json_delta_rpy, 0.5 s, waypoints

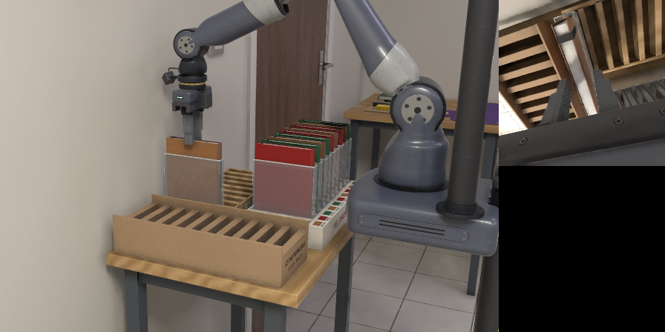R 568 81 219, 0 0 -100, 0 -100 0, 31. Base. Camera -142 1338 564, 39 -88 -28, -91 -41 2

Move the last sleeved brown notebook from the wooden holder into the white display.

{"arm": {"position": {"x": 0.0, "y": -0.1, "z": -58.8}}, "base": {"forward": 0.0, "left": 0.1, "turn_left": 0.0}}
